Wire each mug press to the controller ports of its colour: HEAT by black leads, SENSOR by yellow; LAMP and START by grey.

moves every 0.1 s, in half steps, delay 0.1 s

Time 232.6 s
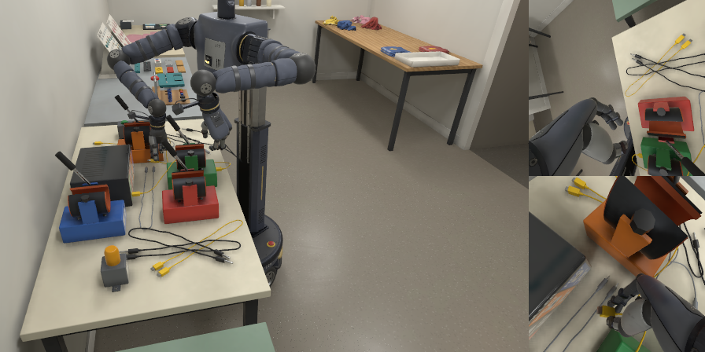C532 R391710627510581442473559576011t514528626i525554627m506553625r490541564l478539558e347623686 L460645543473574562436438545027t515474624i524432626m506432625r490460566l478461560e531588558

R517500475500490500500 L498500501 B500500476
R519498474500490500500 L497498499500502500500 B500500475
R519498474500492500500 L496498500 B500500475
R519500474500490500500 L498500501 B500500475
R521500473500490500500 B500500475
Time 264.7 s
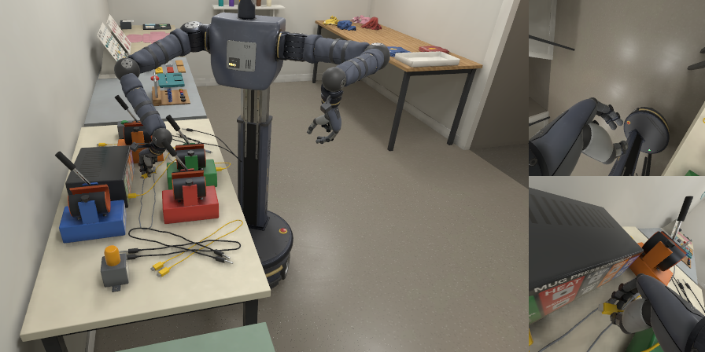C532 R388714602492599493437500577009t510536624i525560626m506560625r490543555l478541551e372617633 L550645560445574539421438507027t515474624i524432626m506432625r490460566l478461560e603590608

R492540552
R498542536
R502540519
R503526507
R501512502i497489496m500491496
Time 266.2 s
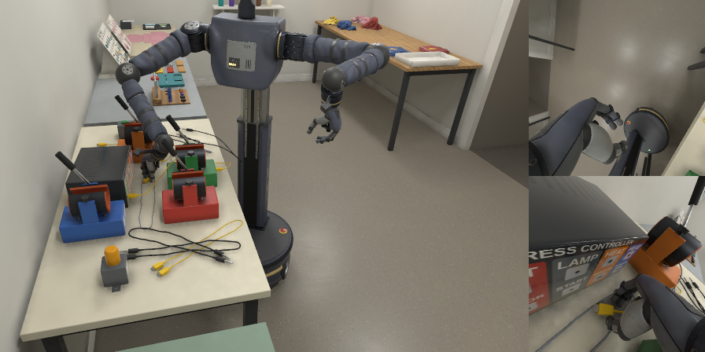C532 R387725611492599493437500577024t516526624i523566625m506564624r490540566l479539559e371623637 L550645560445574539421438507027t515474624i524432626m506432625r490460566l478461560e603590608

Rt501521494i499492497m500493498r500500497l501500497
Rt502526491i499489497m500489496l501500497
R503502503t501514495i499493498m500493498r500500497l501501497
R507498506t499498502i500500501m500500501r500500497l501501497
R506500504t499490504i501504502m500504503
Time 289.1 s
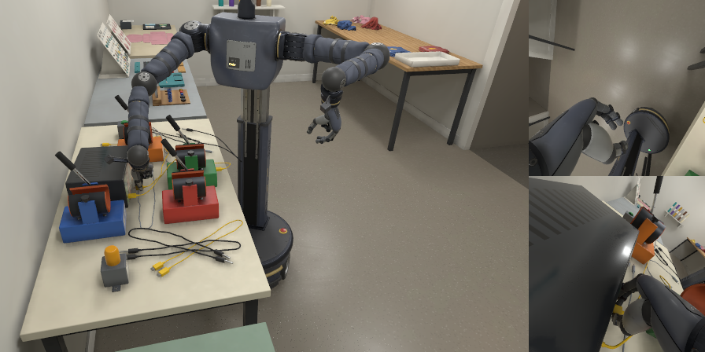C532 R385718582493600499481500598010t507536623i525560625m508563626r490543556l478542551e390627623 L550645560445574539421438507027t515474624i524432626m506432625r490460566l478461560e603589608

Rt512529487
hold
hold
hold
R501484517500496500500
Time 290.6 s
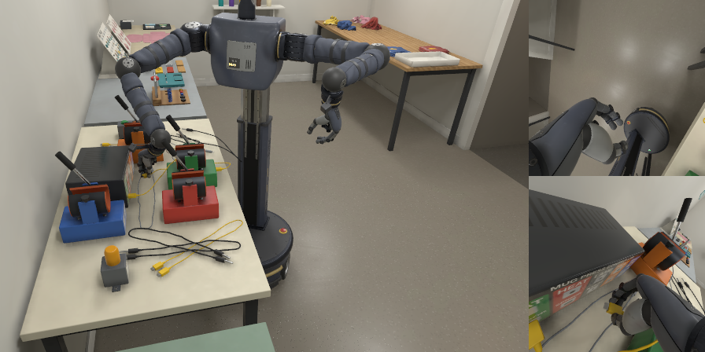C532 R388713598492599494437500578011t508536623i525561625m508563625r490543556l478542551e374616631 L550645560445574539421438506027t515474624i524432626m506432625r490460566l478461560e603590608

hold
hold
hold
Rt513529487i496483494
hold
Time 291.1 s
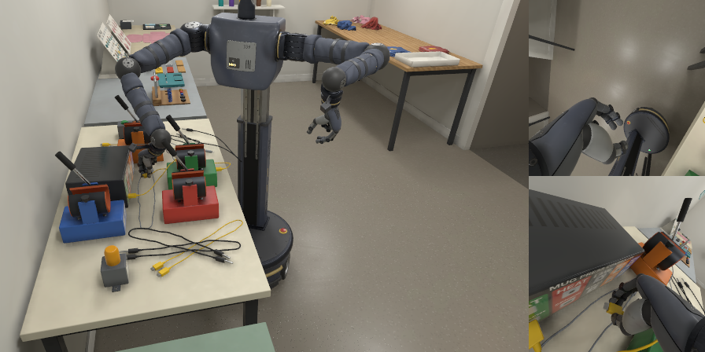C532 R389713598492599494438500578011t508536623i524561626m508563625r490543556l478542551e374616631 L550645560445574539421438507027t515474624i524432626m506432625r490460566l478461560e603590608

hold
hold
hold
R498500501
Rt510530486m498485493 B500500502
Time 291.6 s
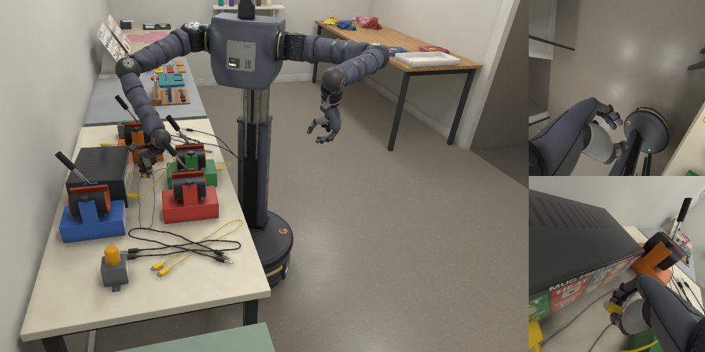C532 R388713598492599494438500578012t510536623i524562626m508563625r490543556l478542551e374616631 L550645560445574539421438507027t515474624i524432626m506432625r490460566l478461560e603590608

R497500503 L503500503 B500500504
R497500503 L506500504500498500500 B500500506
R496498506500502500500 L508500503 B500500507
R494498507 L508500503 B500500508
R491500508500502500500 L506500504 B500500510
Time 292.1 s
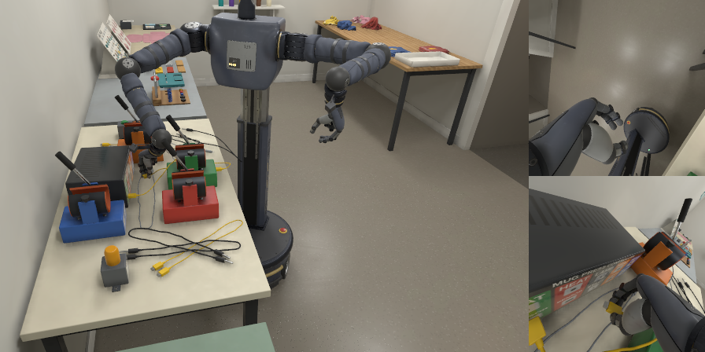C532 R389713597492599494437500578012t510536623i524562626m508563625r490543556l478542551e374616630 L553645562444574538421438504027t515474624i524432626m506432625r490460566l478461560e605590611

R490500511500504500500t509530487i497482493m498485494 L506498504500498500500 B500500512
R489500514500504500500 L506498504 B500500513
R487500516500504500500 L506500504500498500500 B500500514
R484500518500504500500 L506500504 B500500515
R482500519500506500500 L506500504 B500500517
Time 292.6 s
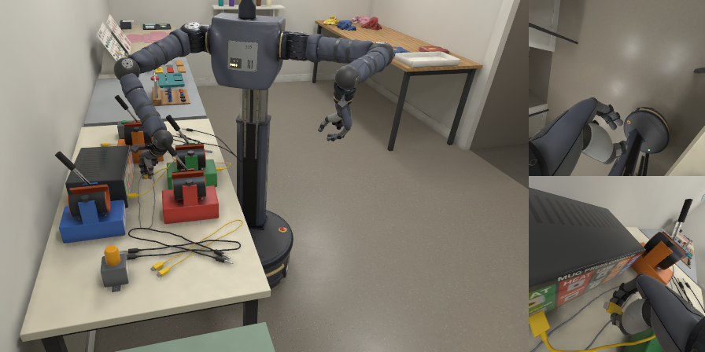C532 R390713596492599493436500577012t510536623i523562626m508563626r490543556l478542551e374616627 L561645566442574534421438500027t515474624i524432626m506432625r490460566l478461560e610590618

R480500520500506500500 L503500503 B500500518
R479500522500506500500 L503500503500498500500 B500500519
R478498525500508500500 L503500503 B500500520
R476498526500508500500 L504500505 B500500521
R474500526500508500500 L504500505 B500500521
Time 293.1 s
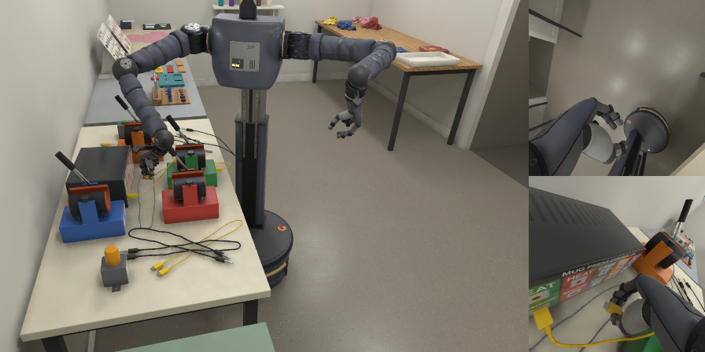C532 R392713595492599493435500576012t509536624i523562626m508563626r490543556l478542551e374615624 L570645572439574530421438493027t515474624i524432626m506432625r490460566l478461560e615590627

R473500529500508500500t509530486 L503498503 B500500522
R472500530500508500500 L503498501500498500500 B500500523
R472500530500508500500 L503500503 B500500524
R472500530500508500500 L503500503 B500500524
R470500532500510500500 B500500524
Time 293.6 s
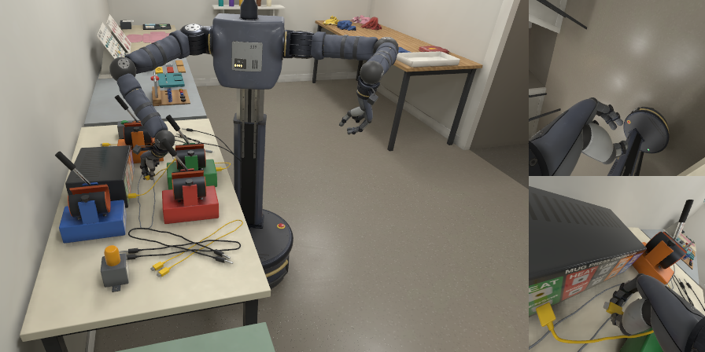C532 R392713594492599493434500575011t509536623i523562626m508563626r490543556l478542551e373613620 L581645580437574524423438486027t515474624i524432626m506432625r490460566l478461560e620591640

R469500533500510500500 L501500502 B500500525
R469500533502510499500 L501500502 B500500525
R469500533502510499500 B500500525
R469500533501510502500 B500500524
R466500532501510502500 B500500524
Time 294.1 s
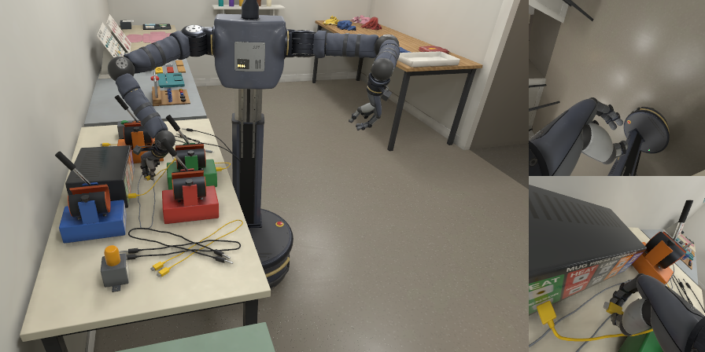C532 R392713594493599493434500575011t509536623i523562626m508563626r490543556l478542551e373612617 L591645590435574518424438479027t515474624i524432626m506432625r490460566l478461560e625591652

R467498534500510500500 B500500524
R469498533500510500500 B500500524
R470500532500508500500 B500500524
R470500531500508500500 L499500498 B500500523
R470500531500510500500t509529487 L498500496 B500500522
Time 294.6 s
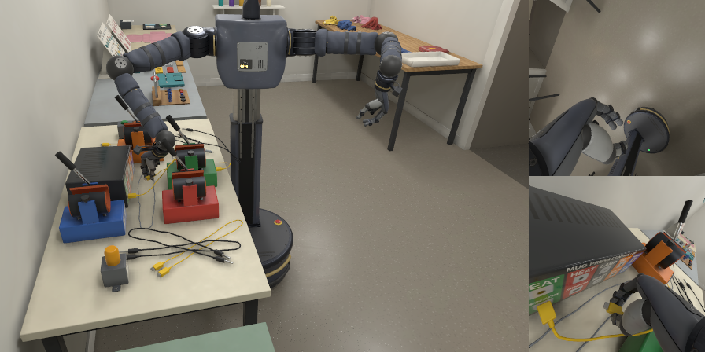C532 R393713594492599493434500575011t509536623i523562626m508563626r490543556l478542551e373610614 L600645599434574512426438472027t515474624i524432626m506432625r490460566l478461560e628591665

R470500531500510500500 L496500495 B500500520
R472500530500508500500 L496500495500502500500 B500500520
R472500530500508500500 L497500497 B500500519
R474500526500508500500 L497500499 B500500518
R474500526500508500500 L497500497 B500500517
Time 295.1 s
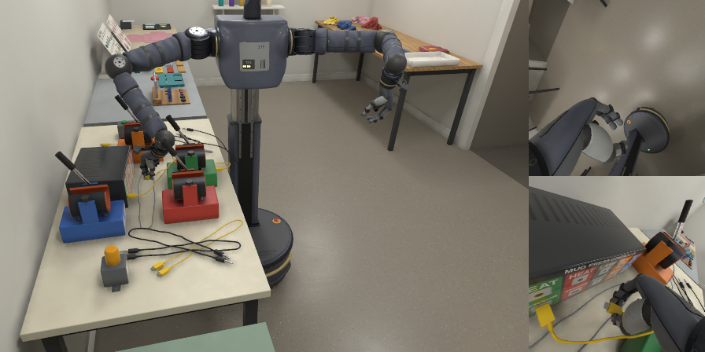C532 R392713594492599493435500576011t508536623i523562626m508563626r490543556l478542551e372609612 L606645607433574507428438467027t515474624i524432626m506432625r490460566l478461560e629591675

R475500524500508500500 B500500516
R477500523500506500500 L498498494500502500500 B500500514
R481500521500506500500 L496498495 B500500512
R483500521500506500500e489490514 L495500493 B500500511
R482498519500506500500 B500500510
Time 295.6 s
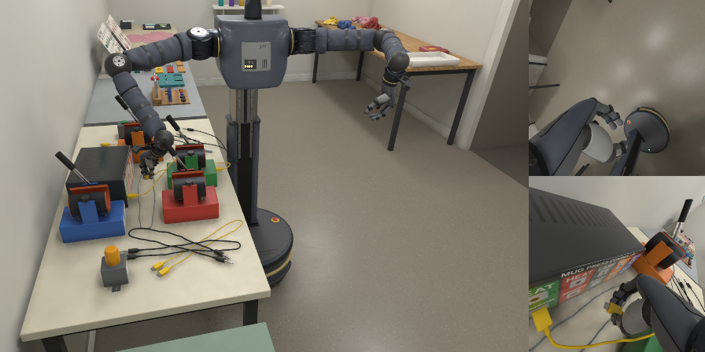C532 R391713595492599493435500576011t508536623i523562626m508563626r490543556l478542551e372607611 L610645613433574504430438464027t515474624i524432626m506432625r490460566l478461560e630590682

R487498515500504500500 L498500494500502500500 B500500509
R488500512500504500500 L498500494 B500500507
R488500512 L495500493 B500500505
R490500511500502500500 L495500493 B500500503
R492500508500502500500 L495500493500502500500 B500500502
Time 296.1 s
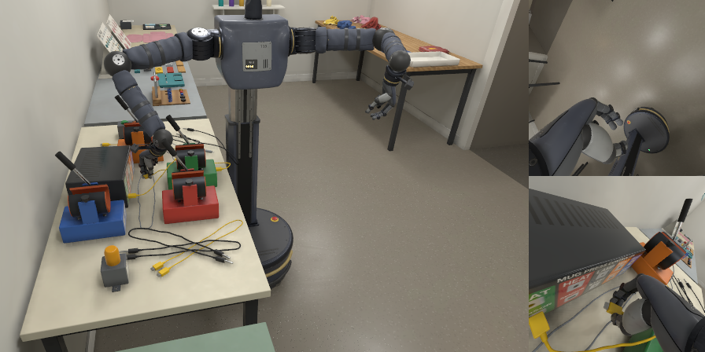C532 R390713596492599493436500577011t508536623i523562626m508563626r490543556l478542551e372606611 L611645614433574503431438463027t515474624i524432626m506432625r490460566l478461560e630590684

R492500508500502500500 L496500495
R493500509500502500500 L498500494 B501500499
R497500508 L497500493500502500500 B502500497
R498500505 L495500493 B503500496
R500500504 L494500492500502500500 B504500494
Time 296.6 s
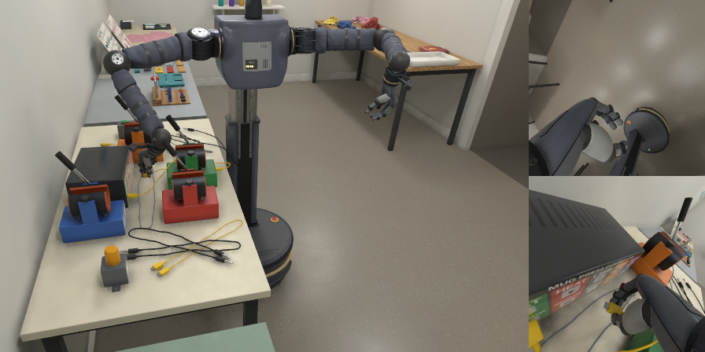C532 R389713598492599493437500578011t508536623i523562626m508563626r490543556l478542551e371605613 L610645612433574504430438464027t515474624i524432626m506432625r490460566l478461560e629590682

R500500504 L495500493 B505500493
R502500506500498500500 L498500494 B506500492
R504500505 L498500494500502500500 B507500491
R505500507500496500500 L498498494 B508500489
R506500504 L498500494 B509500488
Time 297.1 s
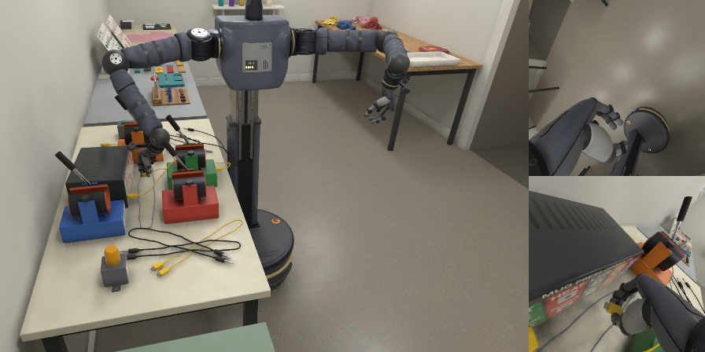C532 R387713599492599493438500579011t508536623i523562626m508563626r490543556l478542551e369605614 L607645603433574508428438467027t515474624i524432626m506432625r490460566l478461560e630590671

R506500504500496500500 L496500495 B510500487
R508500503500496500500 L497500497 B510500487
R511500504502494499500 L497500497500502500500 B511500486
R511500506502494499500 L498500496 B512500484
R511500506500494500500 L498500494 B513500483
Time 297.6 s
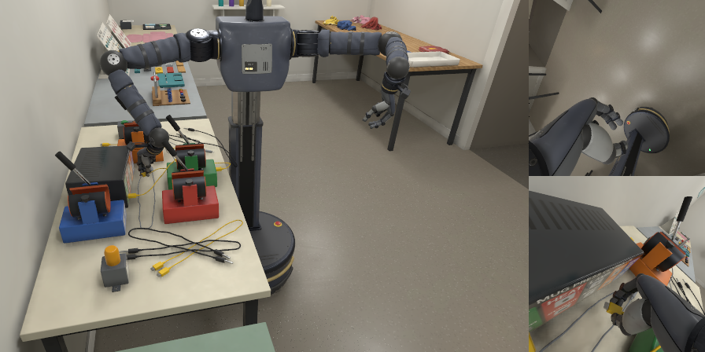C532 R387713600492599494439500579011t508536623i523562626m508563626r490543556l478542551e368606614 L603645592433574511427438471027t515474624i524432626m506432625r490460566l478461560e630590660

R511500506500494500500 L498500494 B514500482
R512500503500494500500 L497500497 B515500482
R513500505500494500500 L497500497500502500500 B515500481
R515500504500494500500 L497500497 B515500480
R516500506500492500500 B515500479
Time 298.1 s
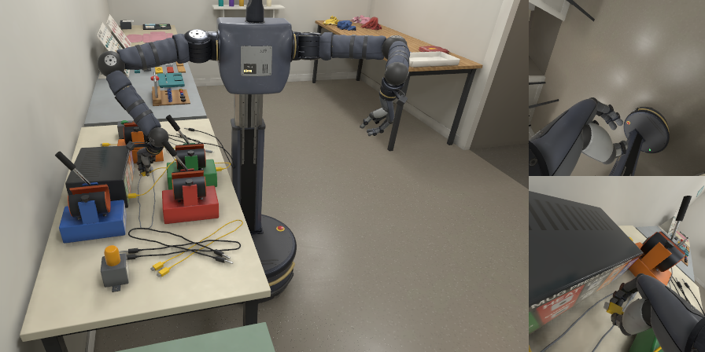C532 R386713601492599494440500580011t508536623i523562626m508563626r490543556l478542551e365606613 L598645576434574516425438477027t515474624i524432626m506432625r490460566l478461560e629590642

R515500504500492500500 L497500499 B516500479
R515500504500492500500 L497500497 B517500478
R517500504500492500500 B517500478
R517500504500492500500 L498500496 B517500477
R517500504500492500500 B517499478
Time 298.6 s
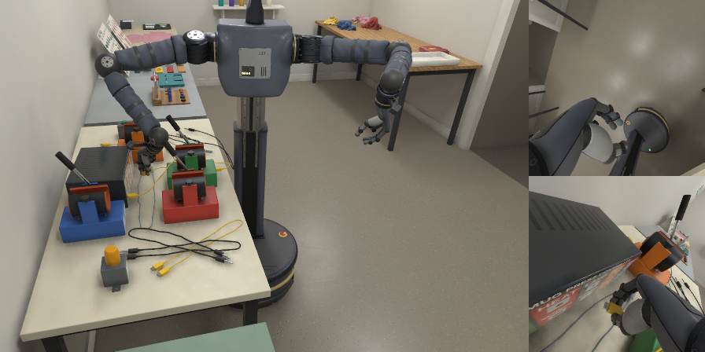C532 R386713602492599494440500580011t508536623i523562626m508563626r490543556l478542551e363608613 L590645558436574521423438483027t515474624i524432626m506432625r490460566l478461560e627589622

R517498504500492500500 B518499477
R519500503500490500500 B518500478
R520500500500490500500e508502479 L501500502 B517500479
R520500500500492500500 B517499478
R519498503500492500500 L500500500 B517499477
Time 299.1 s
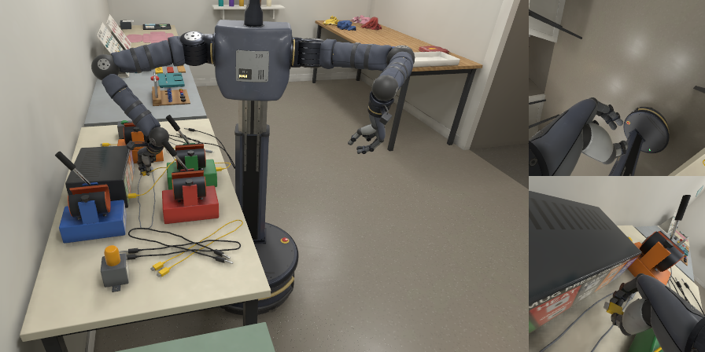C532 R386713602492599494440500580011t508536623i523562626m508563626r490543556l478542551e361609611 L581645541438574527422438489027t515474624i524432626m506432625r490460566l478461560e623589602

R517500504500492500500 B517499479
R518500501500490500500 L501498502 B517500480
R517500499500490500500 B516500480
R518500501500492500500 L503500501 B516500479
R517500504500494500500 B515499479
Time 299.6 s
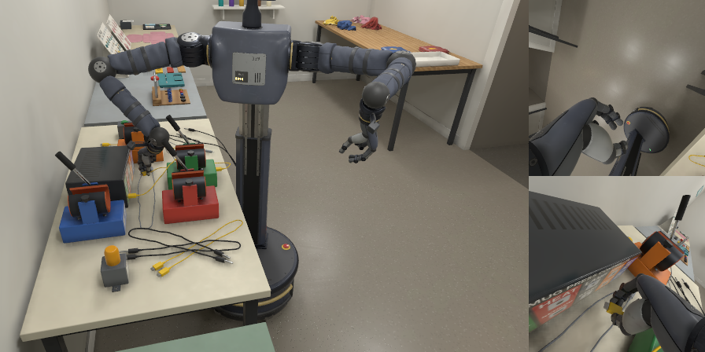C532 R387713602492599494440500580011t508536623i523562626m508563626r490543556l478542551e359610609 L571645525440574532421438496027t515474624i524432626m506432625r490460566l478461560e618590583

R516500502500492500500 B515500481
R515500500500492500500 L501500502 B514500483
R514500498500492500500 L506500504 B514500483
R515500500500492500500 B513500482
R513500501500494500500 B513500484
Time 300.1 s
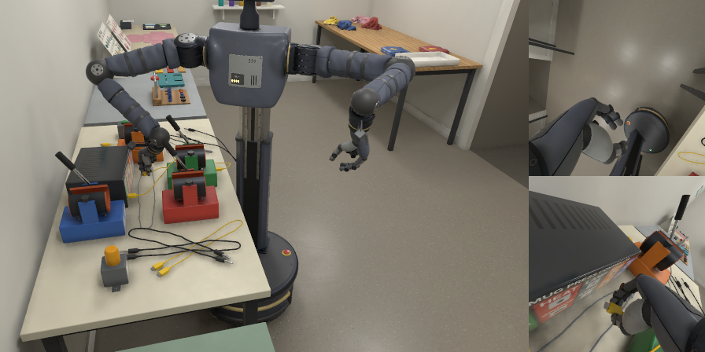C532 R387713601492599494440500580011t508536623i523562626m508563626r490543556l478542551e356612607 L562645513443574536421438501027t515474624i524432626m506432625r490460566l478461560e612590566

R513500501500494500500 L501500502500498500500 B512500485
R512500497500494500500 L503500503 B511500486
R512500497500494500500 B509500487
R510498498500494500500 L506498504 B509500489
R511498500500494500500 L506498504500498500500 B508500490
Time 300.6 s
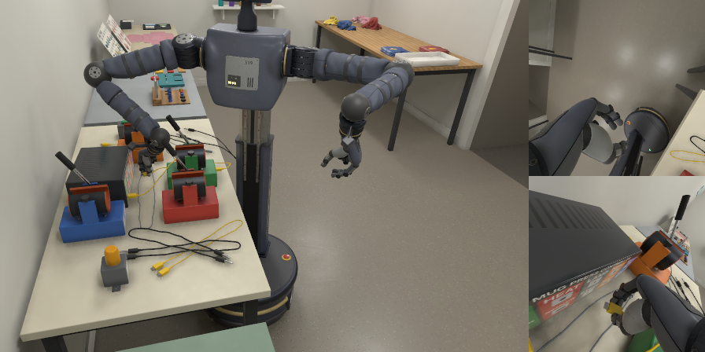C532 R388713601492599494440500580011t508536623i523562626m508563626r490543556l478542551e355614606 L554645504445574538421438505027t515474624i524432626m506432625r490460566l478461560e607590554

R510500498500496500500 L506500504 B507500491
R507500497500496500500 L503500503 B506500492
R506500498500496500500 L503500503 B506500493
R506500498t508529487m498485493 L505498502 B504500494
R506500498500498500500 L506500504500498500500 B503500496
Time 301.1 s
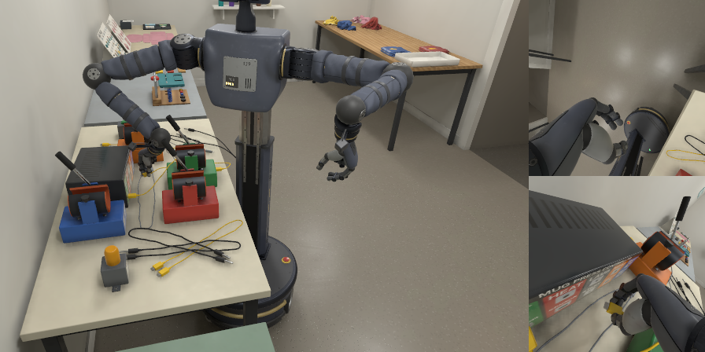C532 R388713600492599494439500579011t508536623i523561626m508563626r490543556l478542551e354615604 L551645499445574540422438507027t515474624i524432626m506432625r490460566l478461560e605590548

R503500497500498500500 L507500506 B502500498
R503498497500498500500 L507500506
R503498492500498500500 L505500502 B500500499
R503500492500498500500 L503498501500498500500
R501500493500498500500 B500500498
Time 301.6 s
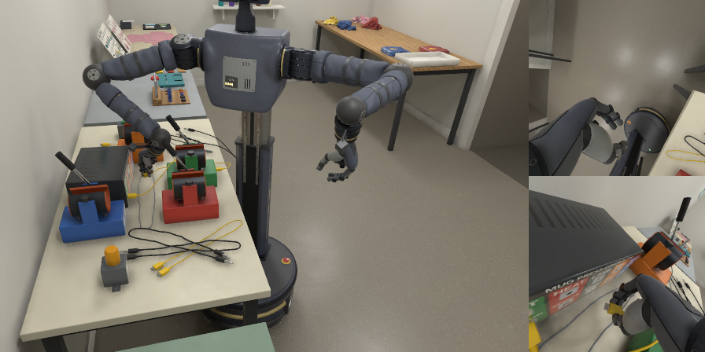C532 R388713598492599494438500578011t506536623i523561626m507563626r490543556l478542551e354616603 L551645499445574540421438506027t515474624i524432626m506432625r490460566l478461560e605590547

R500500496 B500500496
R500500496500498500500t511528488m499484492 L495500498500502500500 B500500494
R502500495 L492500497 B500500494
R503500492500498500500 B500500493
R502500490500498500500 L497500499 B500500491
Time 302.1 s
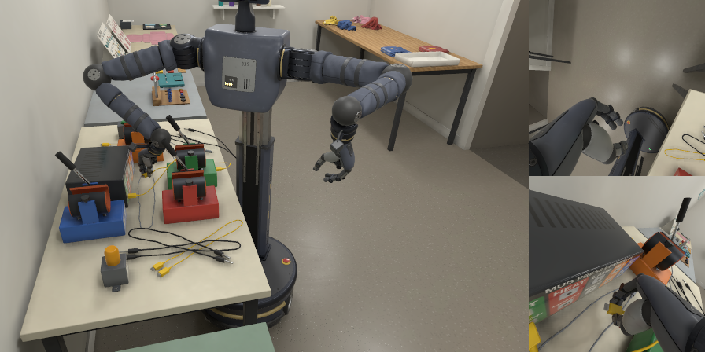C532 R388713598492599494438500578010t506536623i523560626m509563626r490543556l478542551e354616604 L548645497446574541422438508027t515474624i524432626m506432625r490460566l478461560e603590545

R502500490500498500500t512528487m497485493 L495500498500502500500 B500500490
R504500489500496500500 L493500499 B500500489
R503500488500496500500 L495500498 B500500488
R504500485500496500500 L495500498 B500500487
R505500482500494500500 L495500498 B500500486
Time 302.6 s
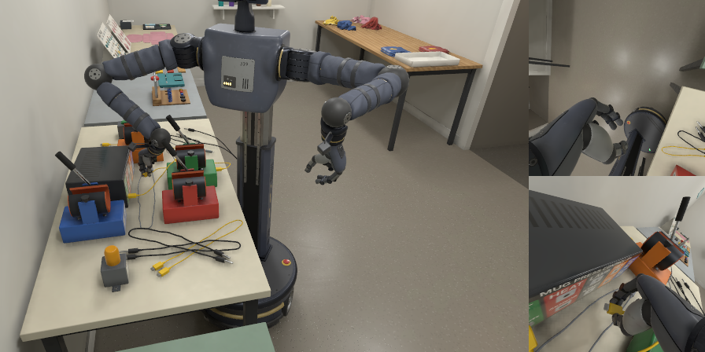C532 R388713600492599494439500579010t507536623i523560626m509563626r490543556l478542551e354617607 L541645494448574543422438512027t515474624i524432626m506432625r490460566l478461560e598590538

R505500482500494500500 L495500498500502500500 B500500485
R505500481500494500500t513528488 B500500484
R506500480500494500500 L497500499 B500500483
R508500477500494500500 L496500500 B500500482
R507500475500494500500e507498475 L495500498 B500500481
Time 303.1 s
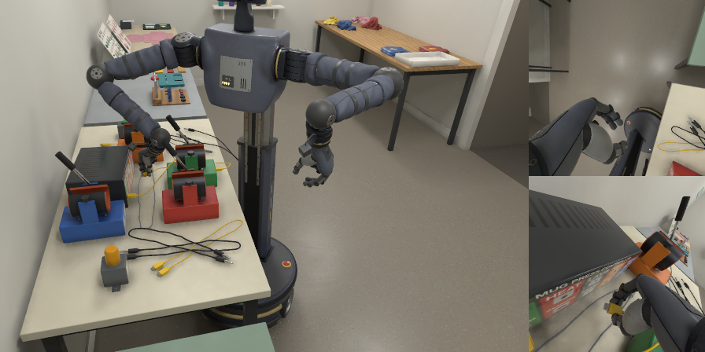C532 R388713600492599494439500579011t508536623i523560626m509563626r490543556l478542551e355617610 L532645491451574547423438517027t515474624i524432626m506432625r490460566l478461560e593590533

R507500475500494500500 L495500498498502501500 B500500481
R509500474500492500500 B500500480
R510500472500492500500 L496498502 B500500479
R508498473500492500500 L496498500 B500500478
R507500471497492499500 B500500478
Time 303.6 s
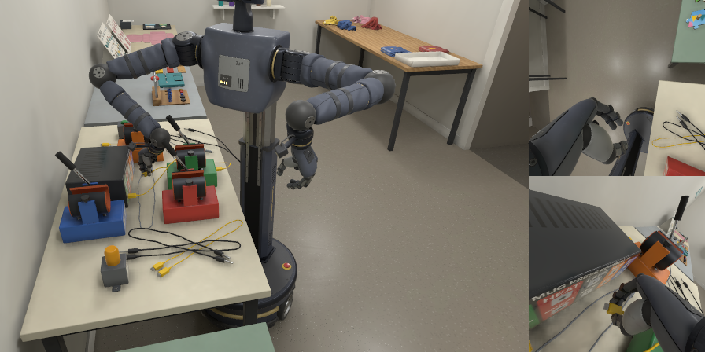C532 R388713601492599494440499580011t508536623i523560626m509563626r490543556l478542551e356618614 L521645489455574550425438524027t515474624i524432626m506432625r490460566l478461560e585590525

R509500470497492499500 L497500499 B500500477
R510500467500490500500 L498500501 B500500476
R510500467501490502500 L498500501500502500500 B500500476
R510500467500490500500 L498500501 B500500476
R512500467500490500500 B500500476
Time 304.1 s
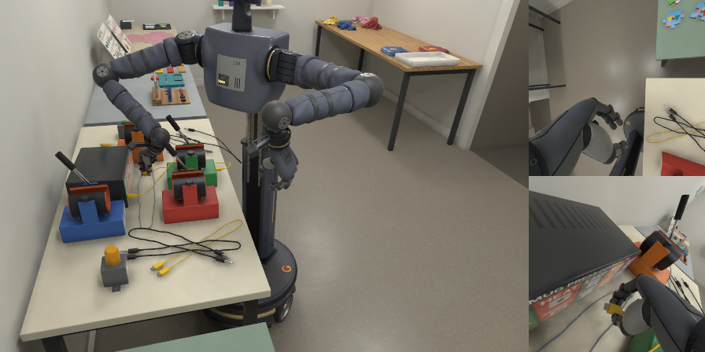C532 R387713601492599494440500580011t508536623i523560626m509563626r490543556l478542551e357619620 L506645486461574555428438532027t515474624i524432626m506432625r490460566l478461560e572590515

R509498466500490500500 L498500501 B500500475
R509500466500490500500 B500500475
R511500465500490500500t513529487m497484492 L497500499 B500500475
R511500465500490500500 B500500475
R511500465500490500500 B500500475
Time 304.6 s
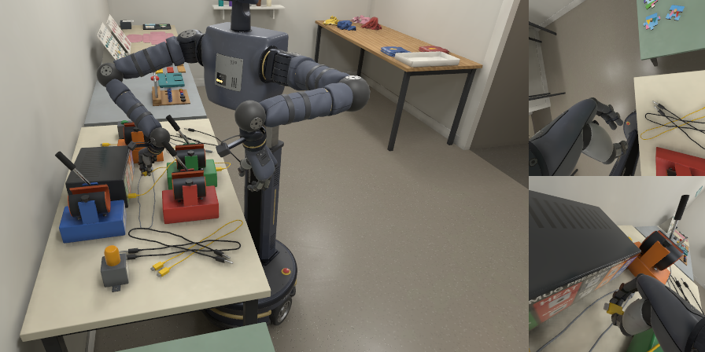C532 R387713601491599494440500580011t508536623i523560626m508563626r490543556l478542551e359620623 L493645485465574558431438538027t515474624i524432626m506432625r490460566l478461560e563590509

R511500465500490500500 B500500475
R511500465500490500500 B500500475
R511500465499490498500 B500500475
R511500465498490501500 B500500475
R511498465498490501500 B500500475
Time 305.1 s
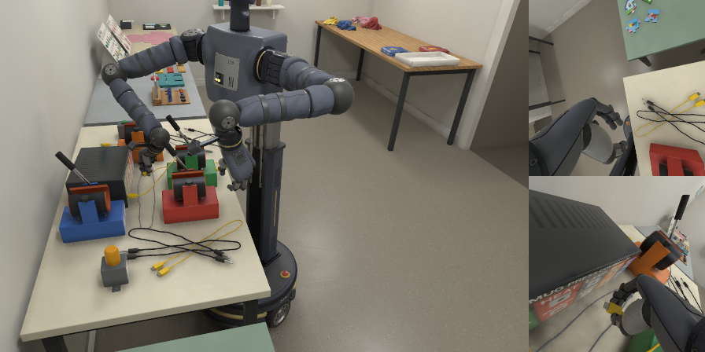C532 R387713601492599494440500580011t509536623i523561626m507563625r490543556l478542551e362621627 L480645485471574561435438544027t515474624i524432626m506432625r490460566l478461560e551590503

R511500465500490500500 B500500476
R509500466500490500500 L503500501 B500500477
R512500467500490500500 L504500500 B500500477
R512498467500490500500 B500500477
R510500467500490500500 B500500478
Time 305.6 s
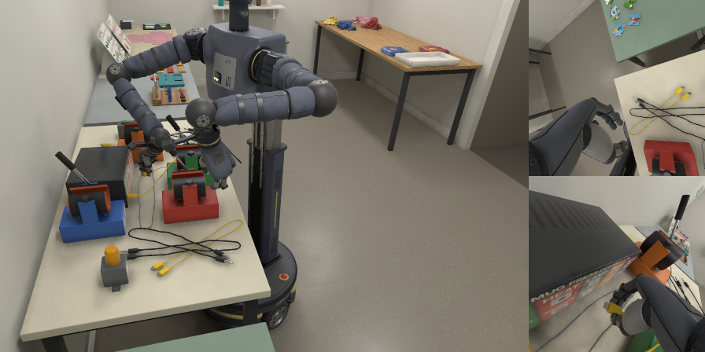C532 R388713601492599494440500580011t509536623i523561626m507563625r490543556l478542551e365622632 L466645487477574563439438550027t515474624i524432626m506432625r490460566l478461560e538590497

R508500468500492500500 L502498499 B500500479
R509500470500492500500e511496469 L503498501500498500500 B501500479
R511500469500492500500t510529487i498482493m498485493 L504500500e503494501 B501500480
R509500470500492500500 B500500481
R510498472500492500500 L504500498 B499500481
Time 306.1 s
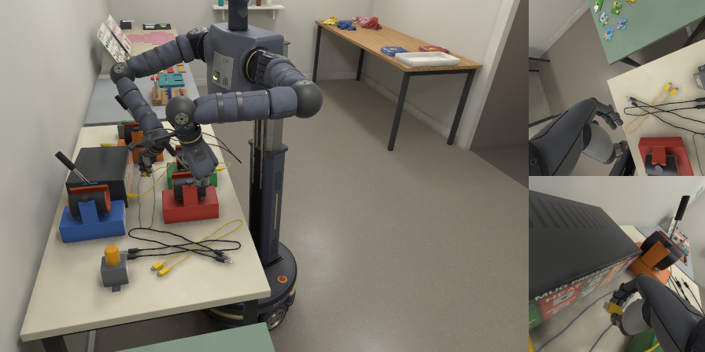C532 R388713600492599494440500580011t509536623i523561626m507563625r490543556l478542551e368622633 L457645489481574565442438554027t515474624i524432626m506432625r490460566l478461560e530589494

R509498474500492500500 B500500482
R509500474498492501500 L504498500 B500500483
R506500473498492501500 L504500498 B500500484
R507500475500492500500 L504500498500498500500 B500500485
R508500477500494500500 L506500499 B500500487
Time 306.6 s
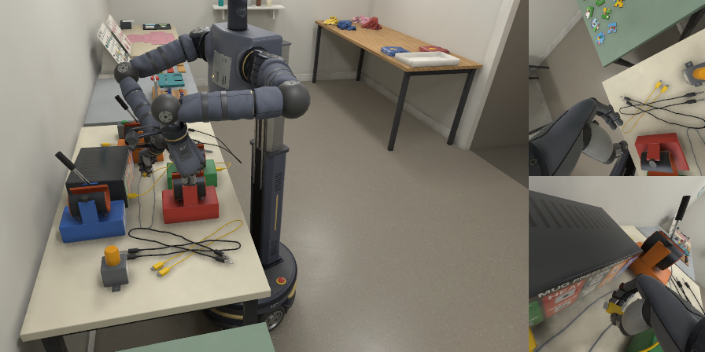C532 R388713599491599493439500579011t510535623i524561626m506563625r490543556l478542551e371622635 L449645491485574566446438557027t515474624i524432626m506432625r490460566l478461560e522589492

R508500479500494500500 L506500499 B500500488
R506500480500494500500 L506498499 B500500488
R505500482500494500500t509529487i496481492 L504498498 B500500489
R504500485 L504500498500498500500 B500500491
R505500487500496500500 L506500499 B500500492
